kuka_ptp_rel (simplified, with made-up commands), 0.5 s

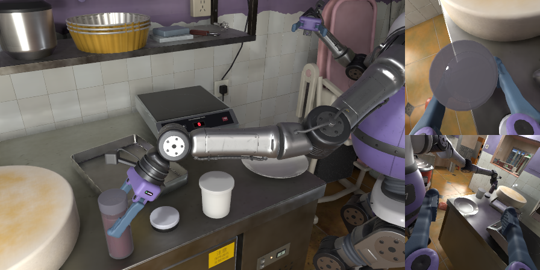R joints 45 20 -19 99 -59 87 -53, 423 -64 350, -38 92 -7, 92 38 11, 100. L joints 25 66 5 42 -142 53 22, 409 921 103, 32 59 -74, 88 -47 0, 54. Torso joints 228. Camera -67 1215 581, 55 -69 -47, -78 -62 0

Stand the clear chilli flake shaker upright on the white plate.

R: PTP_REL {A1 0.12, A2 -0.05, A3 -0.04, A4 -0.08, A5 -0.02, A6 -0.01, A7 0.07}
L: PTP_REL {A1 -26.73, A2 0.95, A3 20.48, A4 28.03, A5 7.69, A6 8.70, A7 -0.13}
L: GRIP(48.0)
